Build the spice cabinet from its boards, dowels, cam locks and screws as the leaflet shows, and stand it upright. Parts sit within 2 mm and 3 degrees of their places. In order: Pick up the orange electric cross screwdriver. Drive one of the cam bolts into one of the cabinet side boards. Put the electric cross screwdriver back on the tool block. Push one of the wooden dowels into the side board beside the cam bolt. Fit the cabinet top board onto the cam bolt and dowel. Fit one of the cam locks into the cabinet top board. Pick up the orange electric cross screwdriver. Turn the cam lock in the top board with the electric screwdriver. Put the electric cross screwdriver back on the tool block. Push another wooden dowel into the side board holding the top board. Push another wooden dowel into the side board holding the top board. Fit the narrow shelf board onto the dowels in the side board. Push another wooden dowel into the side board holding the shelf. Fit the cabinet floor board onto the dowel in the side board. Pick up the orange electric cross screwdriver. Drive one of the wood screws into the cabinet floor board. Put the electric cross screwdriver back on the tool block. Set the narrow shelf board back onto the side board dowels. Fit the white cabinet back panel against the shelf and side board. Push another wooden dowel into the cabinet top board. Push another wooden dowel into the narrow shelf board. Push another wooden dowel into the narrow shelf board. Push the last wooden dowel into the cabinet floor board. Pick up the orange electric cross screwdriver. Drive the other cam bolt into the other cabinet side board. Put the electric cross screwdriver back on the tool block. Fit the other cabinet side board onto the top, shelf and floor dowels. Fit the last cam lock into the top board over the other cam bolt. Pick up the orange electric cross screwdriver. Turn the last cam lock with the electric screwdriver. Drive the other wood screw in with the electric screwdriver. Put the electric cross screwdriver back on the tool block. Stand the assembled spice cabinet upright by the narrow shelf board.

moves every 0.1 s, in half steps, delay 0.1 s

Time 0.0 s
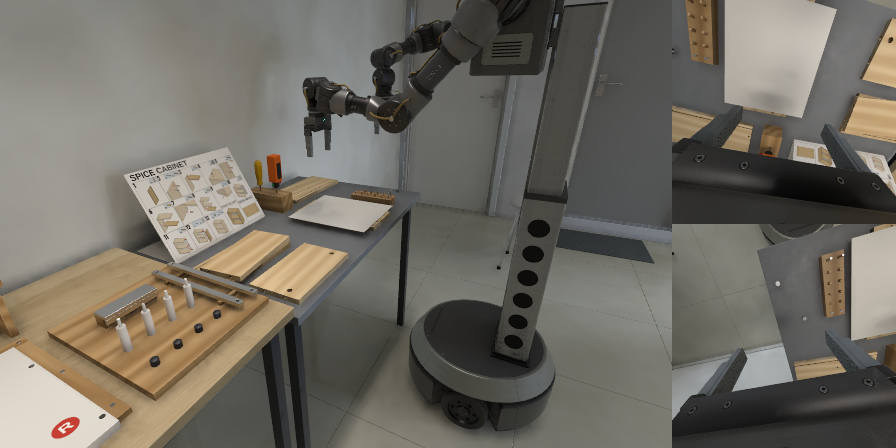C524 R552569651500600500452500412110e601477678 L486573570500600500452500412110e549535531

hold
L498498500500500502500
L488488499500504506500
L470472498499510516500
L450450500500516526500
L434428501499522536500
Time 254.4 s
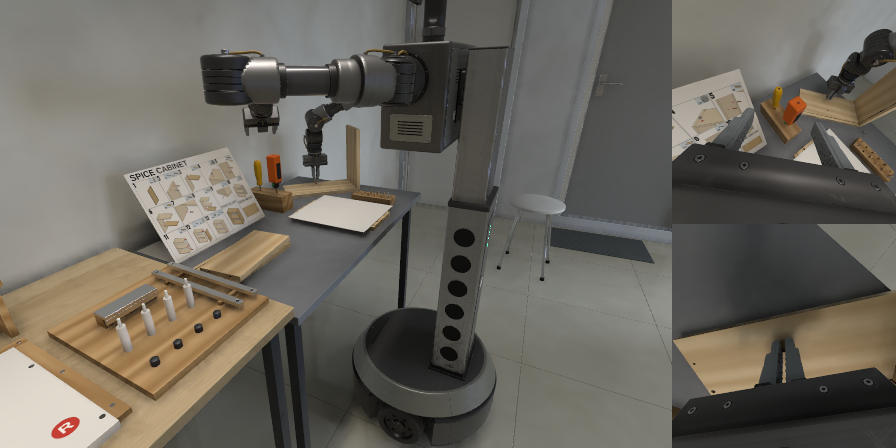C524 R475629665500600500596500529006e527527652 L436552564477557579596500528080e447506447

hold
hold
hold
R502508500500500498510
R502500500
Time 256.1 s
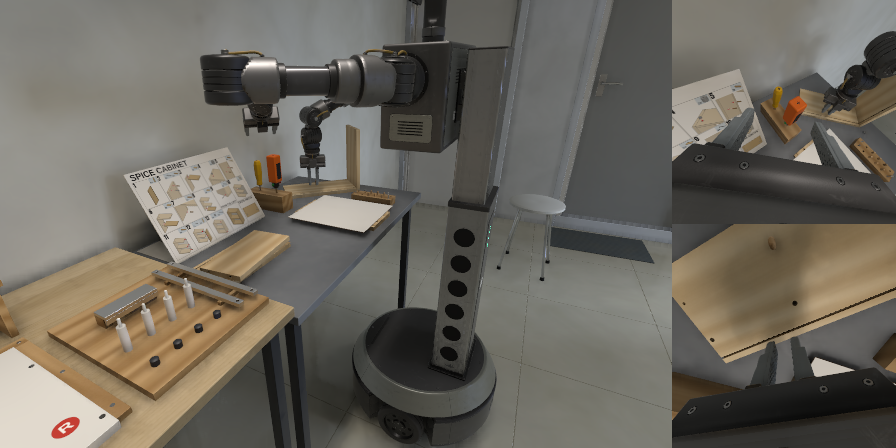C524 R474623632500600500600500508020e525524650 L436552564477557579596500528080e447506447

R555492410500522500500
R578492424500522498500
R589492431500522498500e515510517
R591492433498522500500e502496504
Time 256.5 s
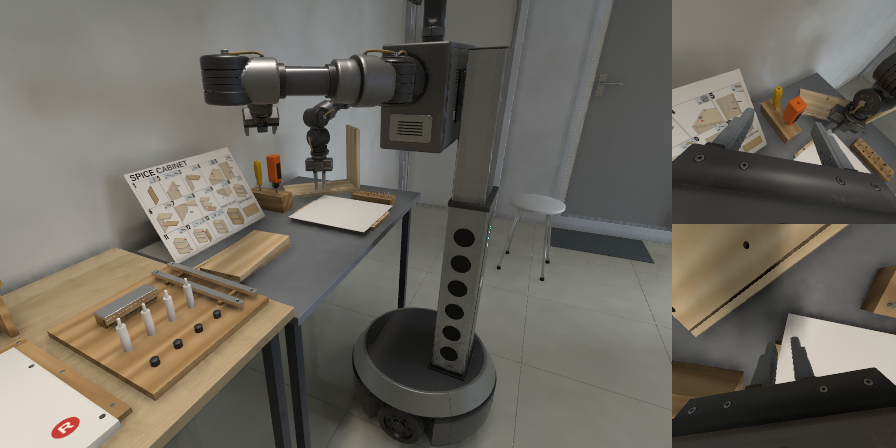C524 R485621613499600500600501492020e525526650 L436552564477557579596500528080e447507447

R594492439498522500500e498486500
R597492455500520498500e500488504
R600494490500520498500e514484521
R602496528500522498500e536486545
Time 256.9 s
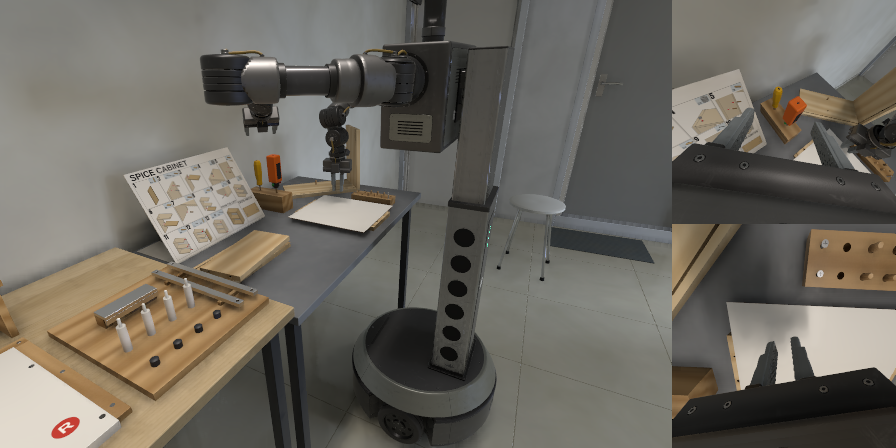C524 R504619601499600500597501476020e526525651 L436552564477557579596500528080e447506447

R602496552500524498500e553488562
R601496559498522498500
R601496559500522498500
R594498553500520498500
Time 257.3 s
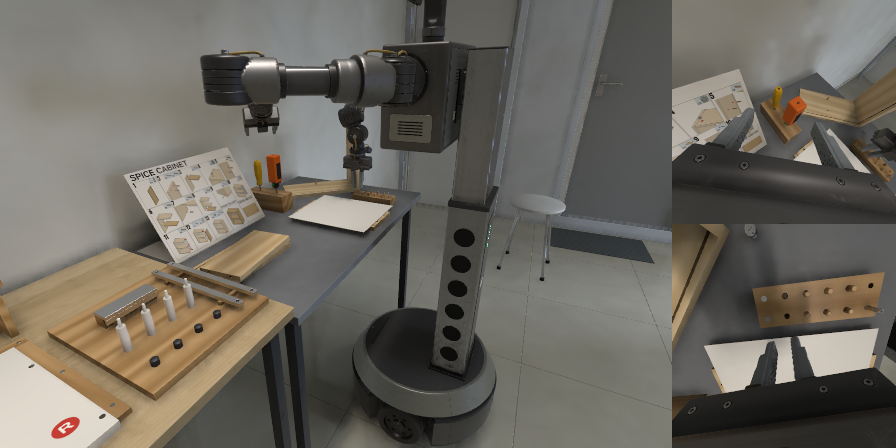C524 R525619609499600500592501461020e536523662 L436552564477558579596500528080e447507447

R561510533500512498500
R523524512
R502520502
hold
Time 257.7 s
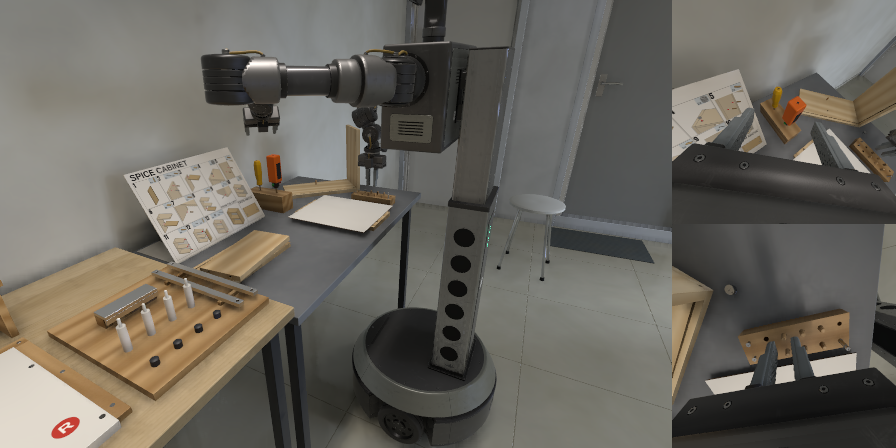C524 R538620616500600500588500453020e547525671 L437552564477557579596500528080e447507447

R498500500
hold
R502502500
R500512500
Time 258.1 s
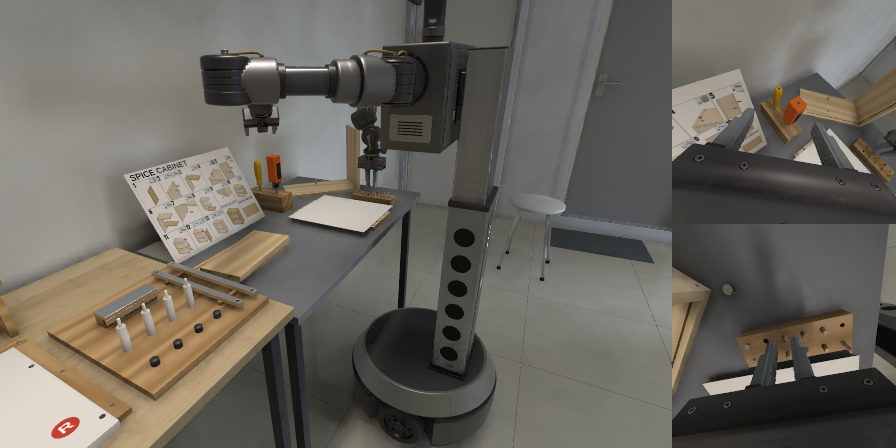C524 R538621616500600500588500453020e547526671 L436552564477557579596500528080e447507447

R500524498
R500530498500502500500
R500530500
R500518500500500502500
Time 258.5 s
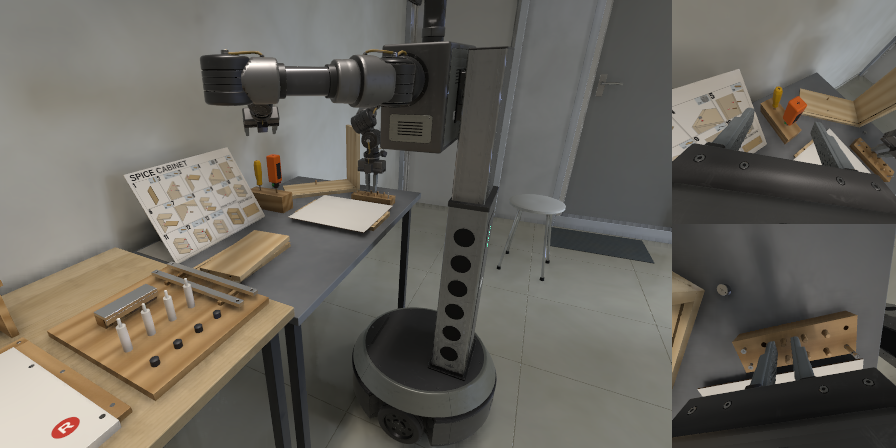C524 R538625616500600500588500453020e547530670 L436552564477557579596500528080e447507447

hold
R500500500
R500500500500500500480
hold
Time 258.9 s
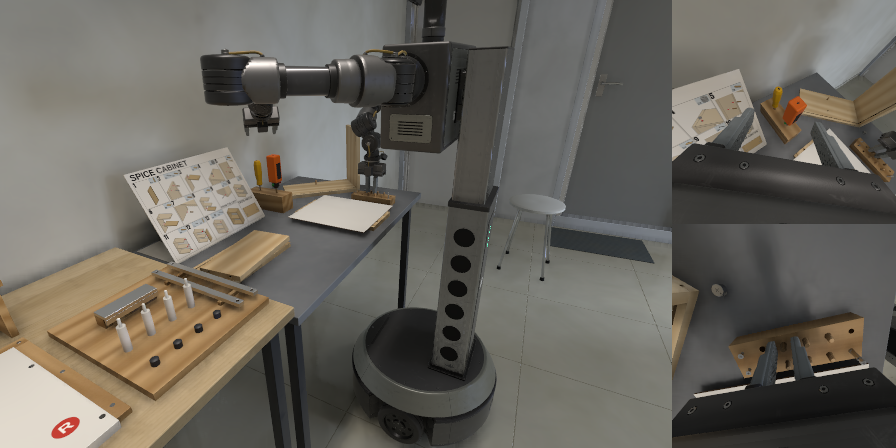C524 R538628616500600500588500453020e548532670 L436552564477557579596500528080e447507447

hold
hold
R500496500
R500472500
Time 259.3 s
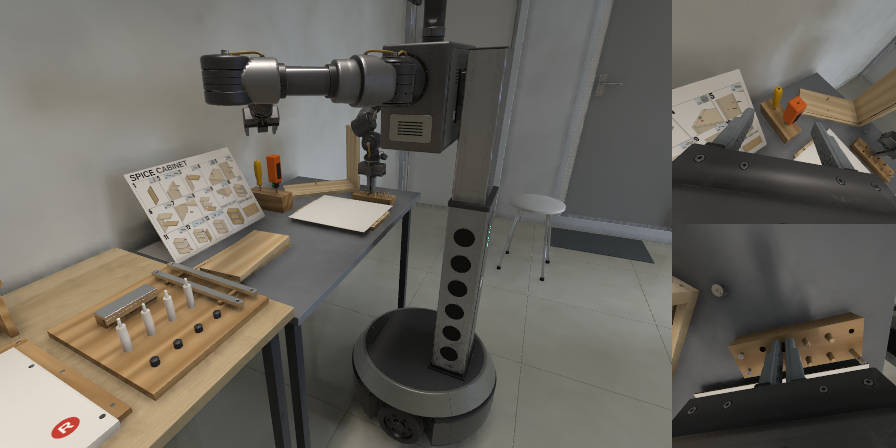C524 R538628616500600500588500453006e548532670 L436552564477557579596500528080e447507447

R496446502e486450499
R479422510
R461408519
R454402526
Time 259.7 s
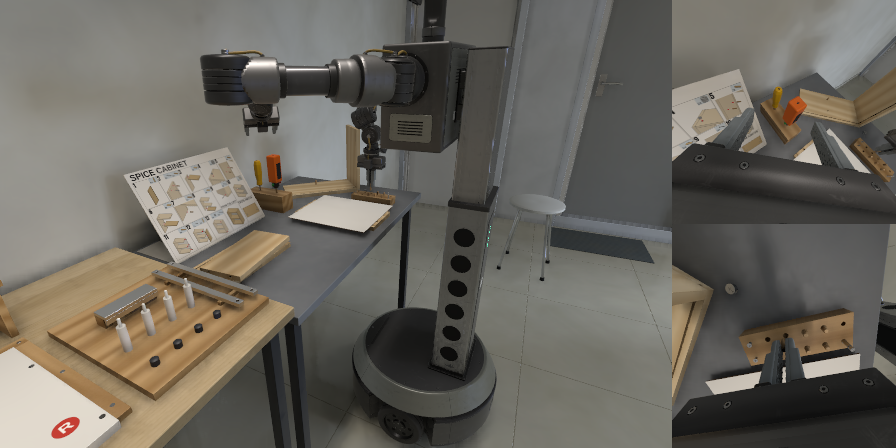C524 R536618617499600500588501453006e546523671 L436552564477557579596500528080e447506447

R452402528
R450402526
R450402526e510398495
R450402526e511390489
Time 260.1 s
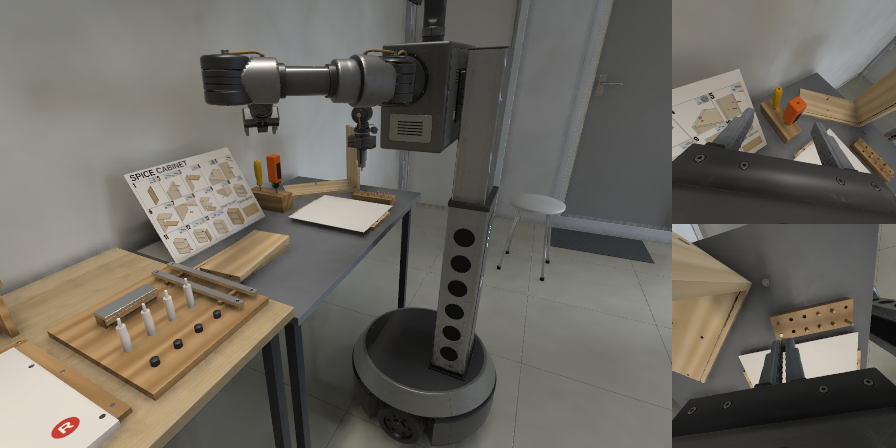C524 R526598622499600500588500453006e548504673 L436552564477557579596500528080e447507447

R450404526e515404487
R444412530
R433422537
R419448544
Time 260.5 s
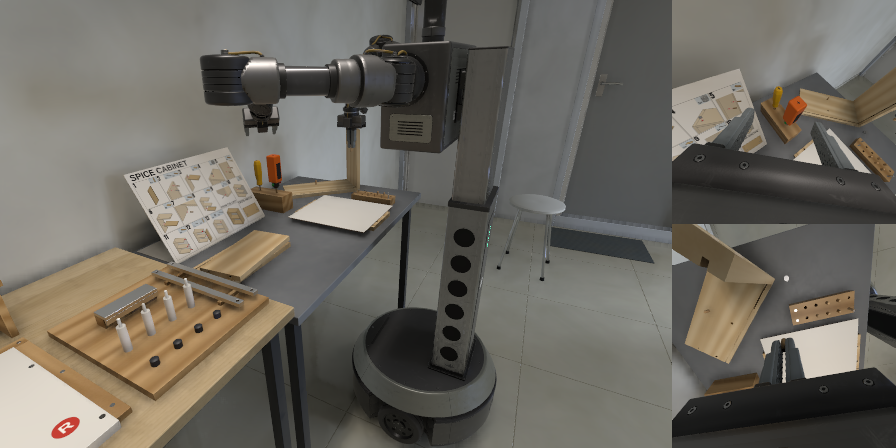C524 R515578628500600500588500453006e551485671 L436552564477557579596500528080e447507447

R407476549
R402494554
R400500554e453502467
R400502556e447502460
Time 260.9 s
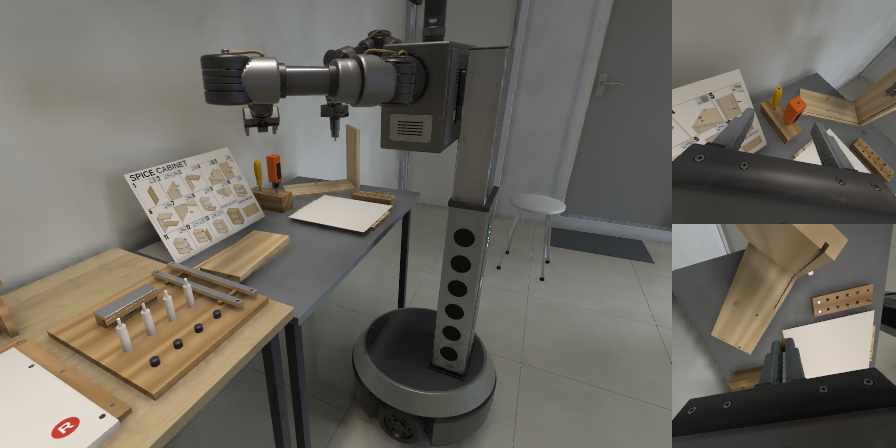C524 R497571637500600499588499453006e547482667 L436552564477558579596500528080e447506447

R402502554
R402502554
R404508553
R419528544
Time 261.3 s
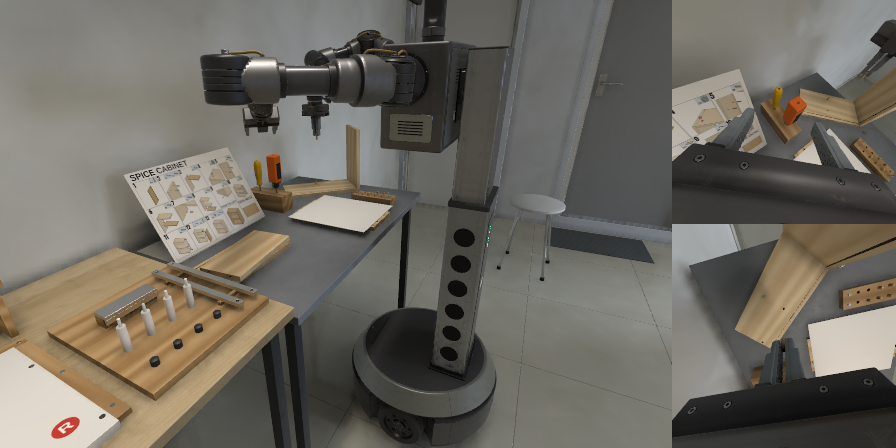C524 R477571649500600499588499453006e535484658 L436552564477558579596500528080e447506447

R442554530
R483582511
R518600495
R539608485
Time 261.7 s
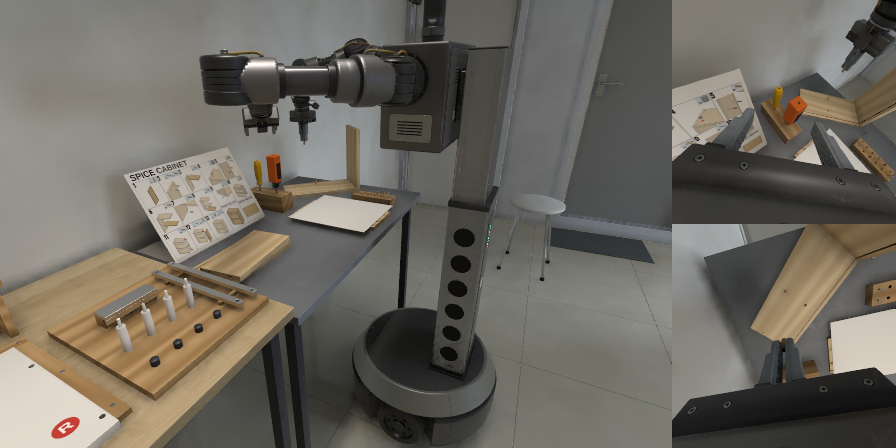C524 R465580655500600499588500453006e525493649 L436552564477557579596500528080e447506447

R543608479
R542606477
R540604477
R541602479
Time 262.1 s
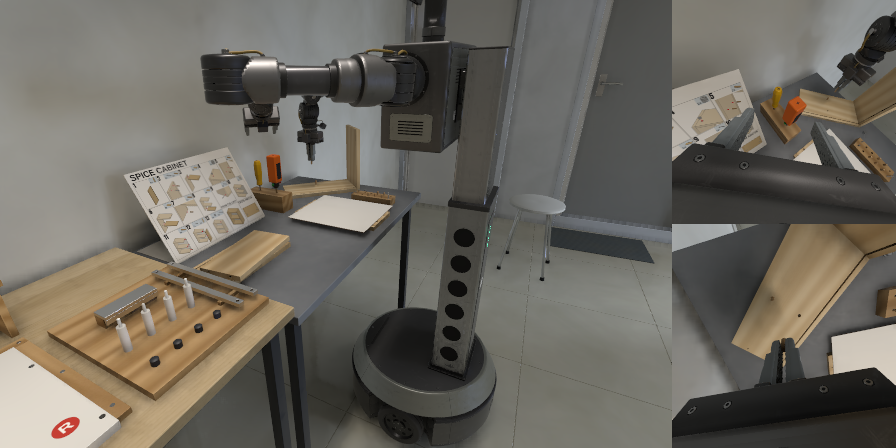C524 R472599652500600500588500453006e528506656 L436552564477558579596500528080e447506447

R539598479
R525576486e504544500
R510546495
R500520500
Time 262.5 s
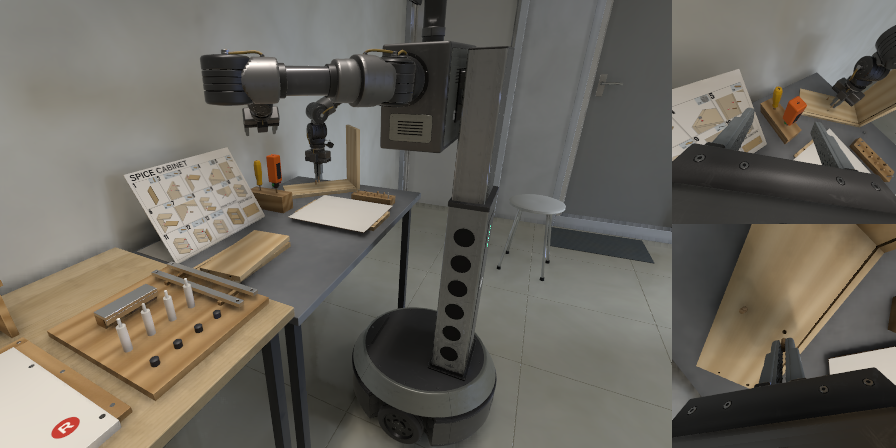C524 R480620647500600500588500453006e530518658 L436552564477558579596500528080e447506447

hold
hold
hold
hold
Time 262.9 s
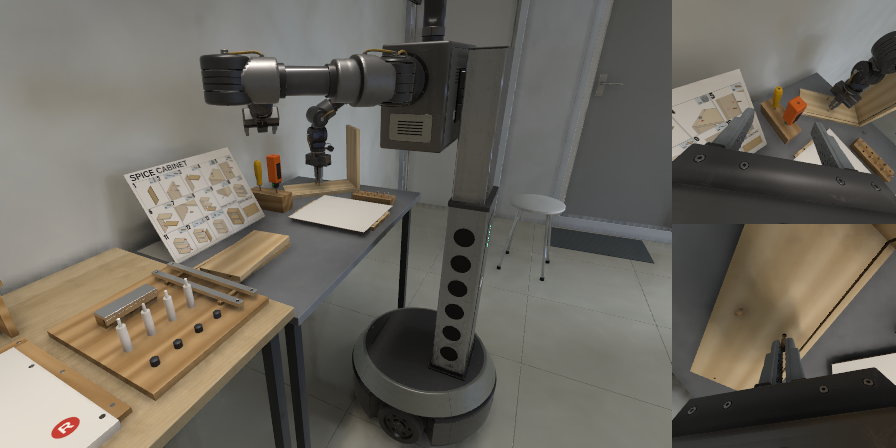C524 R480624647500600500588500453006e530520657 L436552564477557579596500528080e447506447

hold
R502510498
R502520498
R502518500
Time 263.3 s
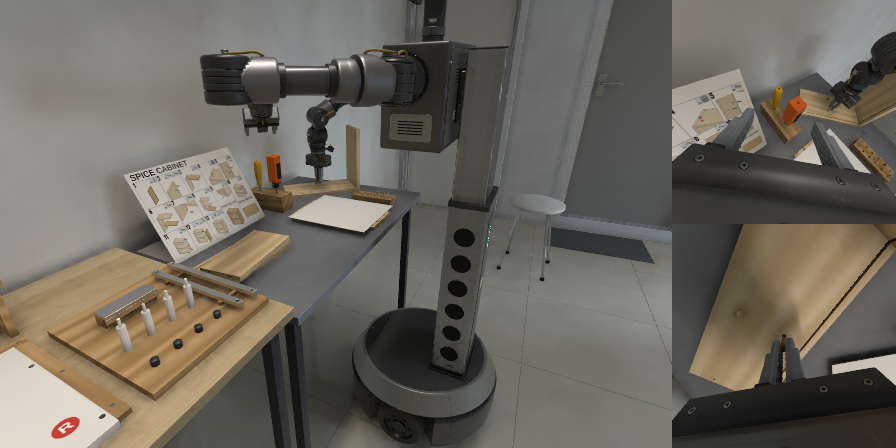C524 R480626647500600500588500453006e530520657 L436552564477557579596500528080e447506447

hold
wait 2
R498500500
hold
hold
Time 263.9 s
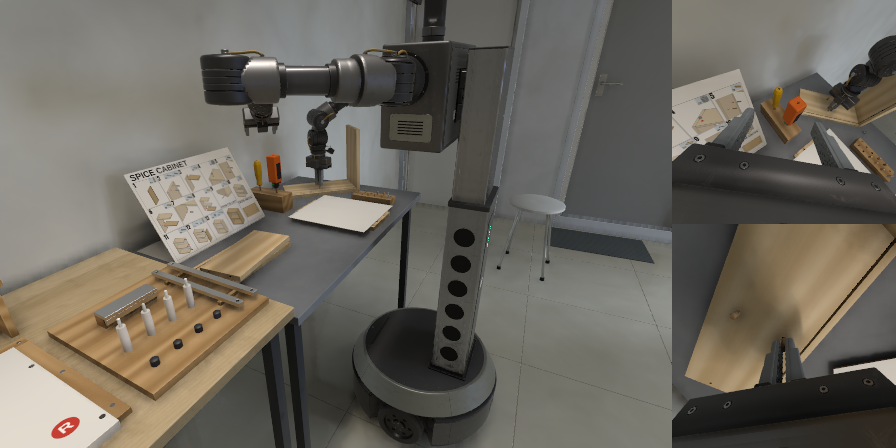C524 R480627647500600500588500453006e530522657 L436552564477557579596500528080e447506447

hold
R500506500
R500514500
R500518498
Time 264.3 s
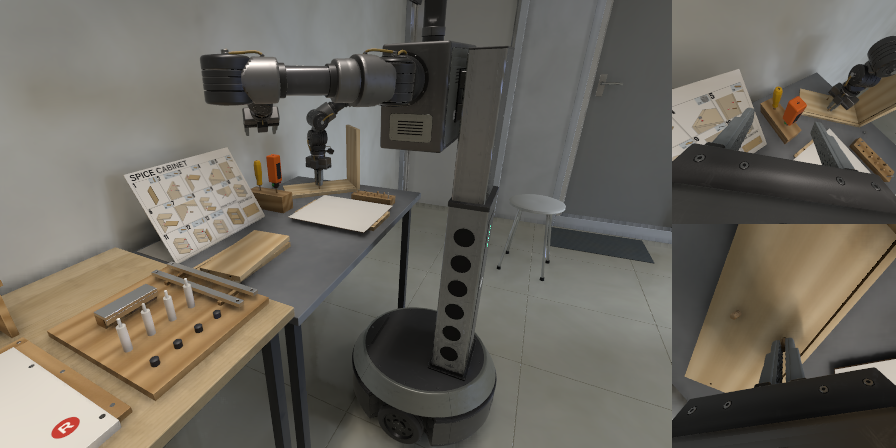C524 R480628647500600500588500453006e530522656 L436552564477557579596500528080e447506447

R500518500502500500500
R500522500
R500526500
hold
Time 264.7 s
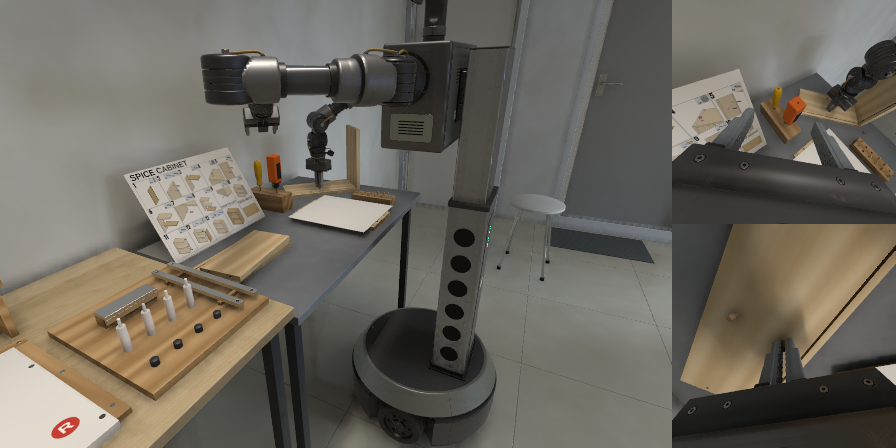C524 R480630647500600501588501452006e529524655 L437552564477557579596500528080e447506447

hold
R500518500
hold
R500512500498500500510
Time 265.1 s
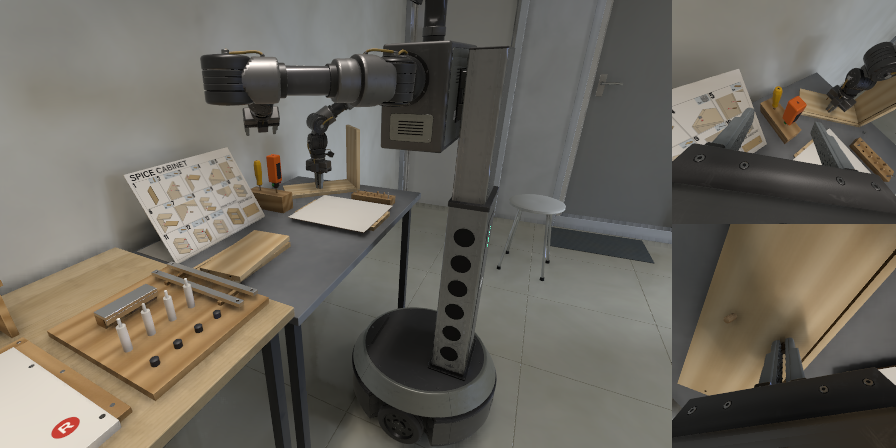C524 R480631647500600501588500453006e529525655 L436552564477557579596500528080e447506447

R500504500
R500498500500500500500
R498492502
R500490500
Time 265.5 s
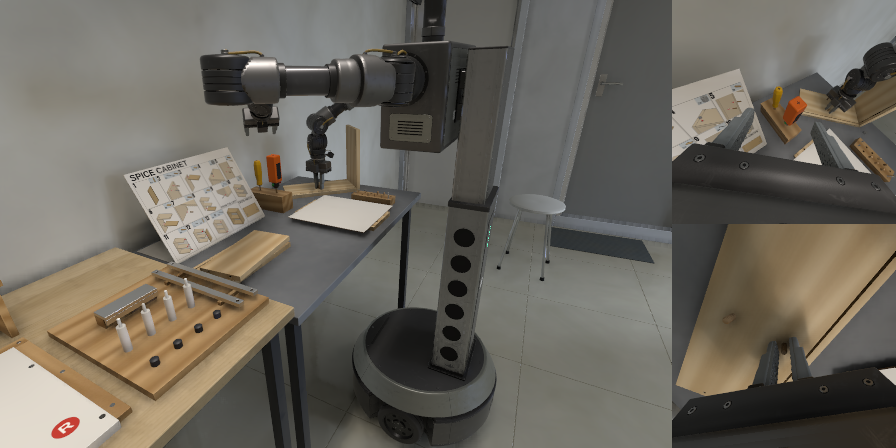C524 R480632647500600500588500453016e529526655 L436552564477558579596500528080e447506447

R500474500
R500450500
R500420502
R502404502e511426519
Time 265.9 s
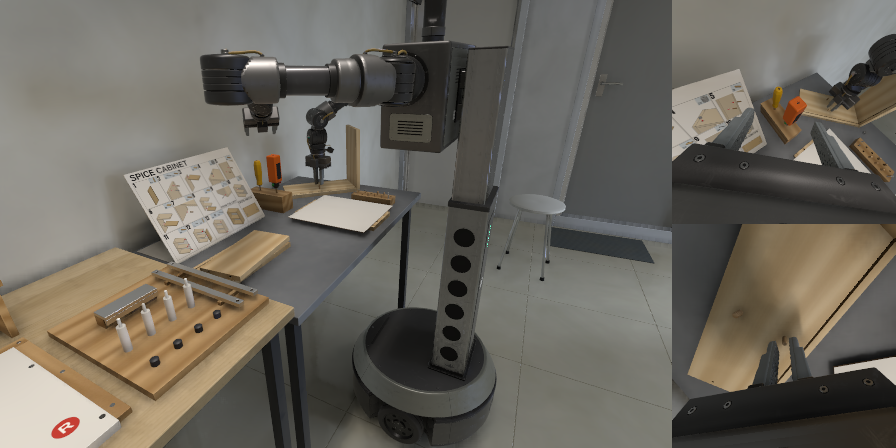C524 R480624647500600501588500453016e530522656 L436552564477557579596500528080e447506447

R502394504
R502392502500498500500
R498392502501494510500
R494392504502490522500
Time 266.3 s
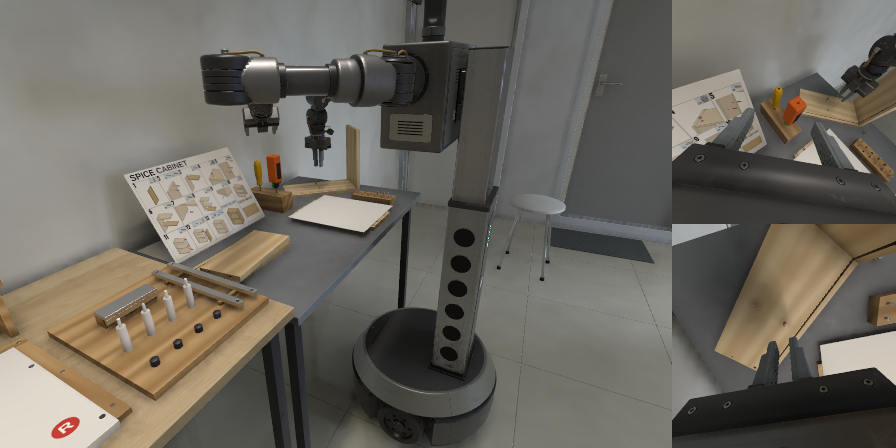C524 R480602648499600501589502454016e533506661 L436552564477557579596500528080e447506447

R494392504503486534500
R492390507505482544500e588438553
R495398516507480546500
R500408530509478545500
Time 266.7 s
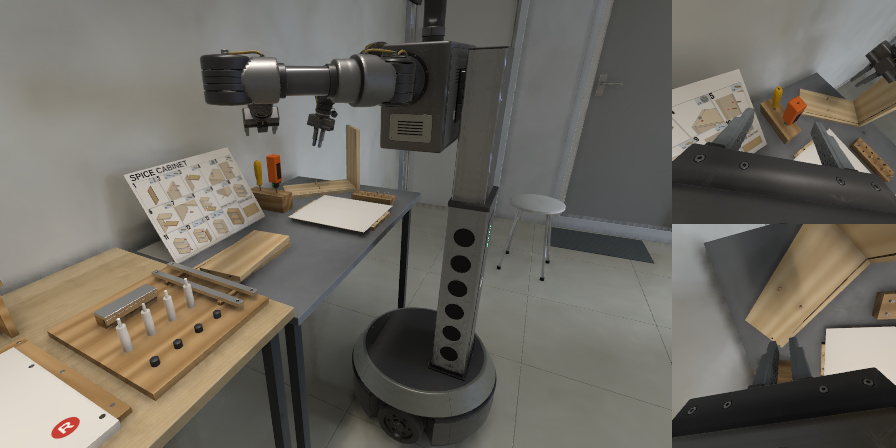C524 R478580649472596503589527464016e547493670 L436552564477557579596500528080e447506447

R513442559510480547500
R523474587512482547500
R530486598514482547500
R527474596516482547500e647550537
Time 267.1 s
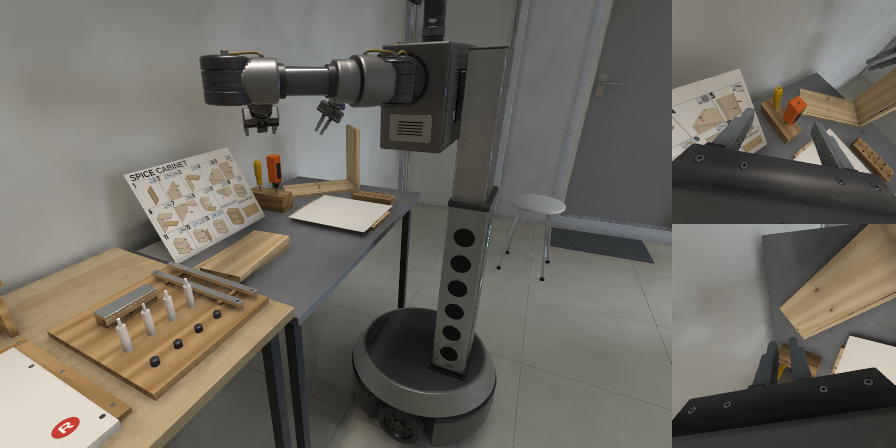C524 R481569662442582504579557480016e572493682 L436552564477557579596500528080e447507447

R524446580518486547500
R519424563517488545500
R511442535512492529500
R503478514
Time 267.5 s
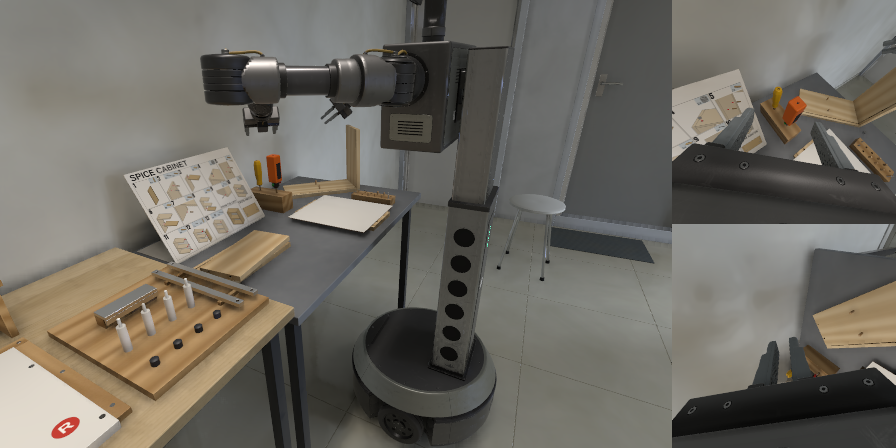C524 R486557678419559506559581495016e600502687 L436552564477557579596500528080e447506447

hold
hold
hold
hold
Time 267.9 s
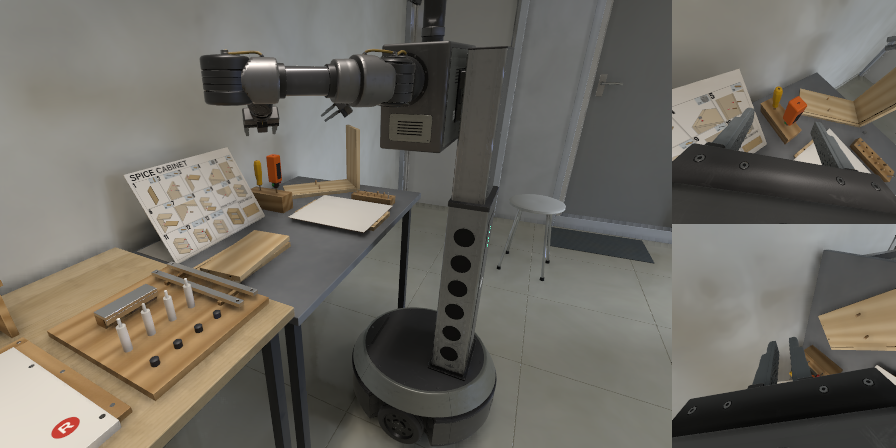C524 R486557679418557506557582496016e603503687 L436552564477558579596500528080e447506447

R504500498
R502502498
hold
hold
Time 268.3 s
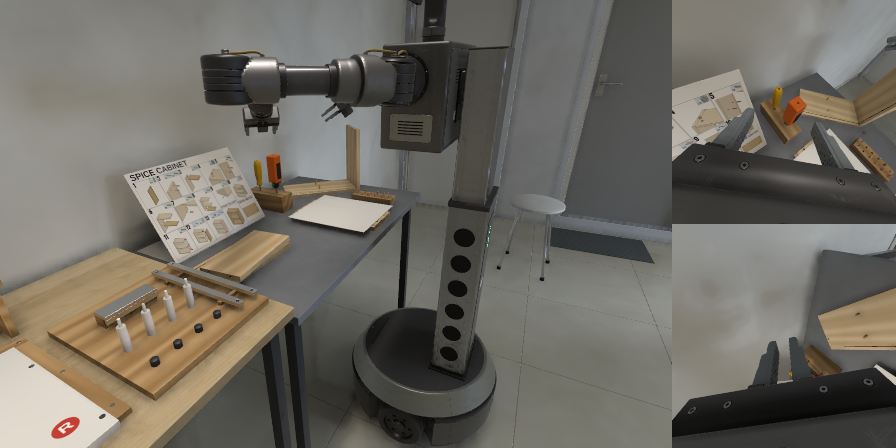C524 R486557678418557506557582496016e603503687 L436552564477557579596500528080e447506447

hold
hold
B500500502
B500500508
R500500500 B500500518
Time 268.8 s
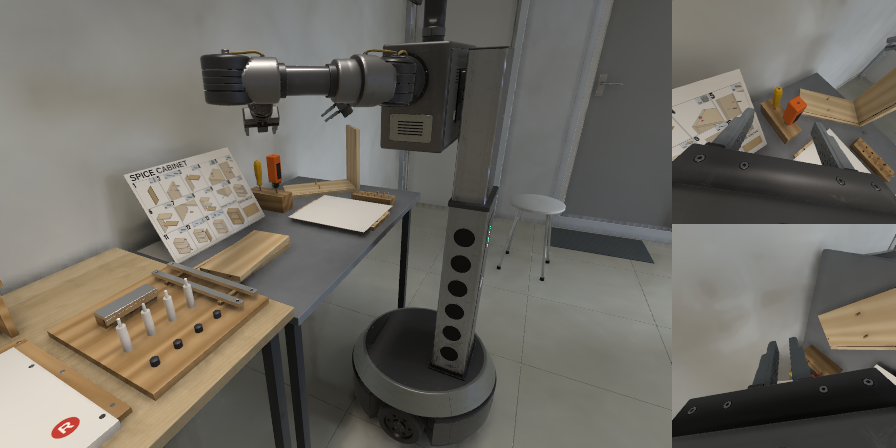C524 R486557678418557505557582496016e603503687 L436552564477558578596500528080e447506447

B500500528
R498500496 L498500496 B500500537
B500500546
R498498498 L500500496 B500500554
